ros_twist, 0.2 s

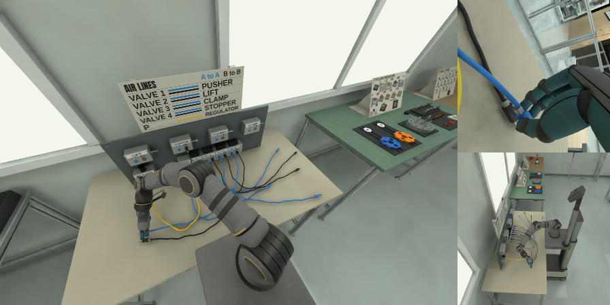R 348 375 50, -4 35 -94, -99 13 9, 9, tips 12 28 104, 20 49 105, 6 49 105. Base. Camera 14 128 759, 64 -28 -72, -40 -92 0

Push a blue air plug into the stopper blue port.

twist: {linear: {x: -0.172, y: -0.077, z: 0.072}, angular: {x: 0.18, y: -0.08, z: 0.12}}
gripper: {position: 0.000}
thumb: {thumb_x: 0.004, thumb_y: 0.017, thumb_z: -0.007}
index: {index_x: 0.000, index_y: -0.005, index_z: 0.001}
middle: {middle_x: -0.001, middle_y: -0.005, middle_z: -0.002}
cmd_vel: {linear: {x: 0.000, y: 0.000}, angular: {z: 0.00}}
